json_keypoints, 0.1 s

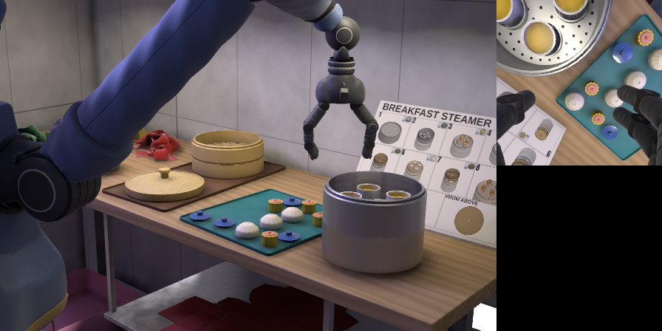R 541 -673 1026, -1 0 -100, -29 96 0, 99, tips 0 -66 176, 15 56 178, -15 55 178. Base. Camera -1017 -1061 1455, 89 35 -28, 37 -93 0
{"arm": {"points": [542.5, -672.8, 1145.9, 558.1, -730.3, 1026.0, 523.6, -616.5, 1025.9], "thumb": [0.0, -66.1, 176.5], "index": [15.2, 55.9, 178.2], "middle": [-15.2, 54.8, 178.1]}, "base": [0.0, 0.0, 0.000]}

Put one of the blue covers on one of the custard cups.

{"arm": {"points": [573.8, -639.0, 1116.1, 583.7, -687.4, 995.8, 561.3, -589.6, 996.4], "thumb": [0.0, -57.1, 176.5], "index": [15.2, 43.9, 174.2], "middle": [-15.2, 42.8, 172.1]}}
